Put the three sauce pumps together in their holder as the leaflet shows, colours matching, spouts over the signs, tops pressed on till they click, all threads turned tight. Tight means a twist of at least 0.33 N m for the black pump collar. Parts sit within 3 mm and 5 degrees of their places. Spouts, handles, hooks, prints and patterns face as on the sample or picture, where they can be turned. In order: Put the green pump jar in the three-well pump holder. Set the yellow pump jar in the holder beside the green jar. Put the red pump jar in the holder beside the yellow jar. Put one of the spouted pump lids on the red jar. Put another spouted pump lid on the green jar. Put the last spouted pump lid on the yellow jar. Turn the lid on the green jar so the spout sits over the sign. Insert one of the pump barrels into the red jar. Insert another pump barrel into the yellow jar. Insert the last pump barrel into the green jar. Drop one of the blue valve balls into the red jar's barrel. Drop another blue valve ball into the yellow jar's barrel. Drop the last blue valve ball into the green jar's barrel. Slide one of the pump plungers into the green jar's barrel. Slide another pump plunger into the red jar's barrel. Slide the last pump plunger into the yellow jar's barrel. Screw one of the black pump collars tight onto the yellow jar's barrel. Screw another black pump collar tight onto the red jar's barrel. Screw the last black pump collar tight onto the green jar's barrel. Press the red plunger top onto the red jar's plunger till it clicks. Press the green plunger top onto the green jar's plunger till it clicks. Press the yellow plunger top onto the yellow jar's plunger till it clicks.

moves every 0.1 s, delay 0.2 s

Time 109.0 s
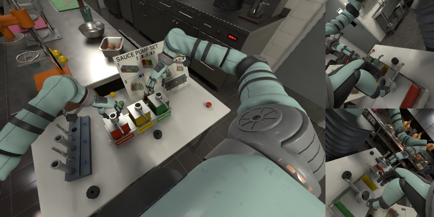C554 R498610360500600500422500437049t513508605i518570606m503570605e575567337 L453619326500600499406500465024t513481604i518444606m503443605e405583253 E464551

hold
hold
R501500494 Lt500493499i500505499m500502500
R504502489 L500498499t501500500i500501500m500501500
R508504481 Lt500501500i500499500m500499500
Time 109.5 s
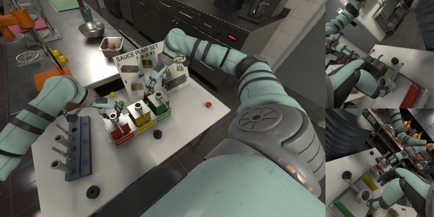C554 R498610360500600500422500437049t513508605i518570606m503570605e575567337 L453619326500600499406500465024t512481604i518444606m503443605e405583253 E464551

R511507474 L500497498t500501500i500498500m500498500
R514511465 L499493498t500501500i500497500m500497500
R517513459 L498488498t500502500i500497500m500497500
R518513458 L493485495t500508500i500490500m500491500
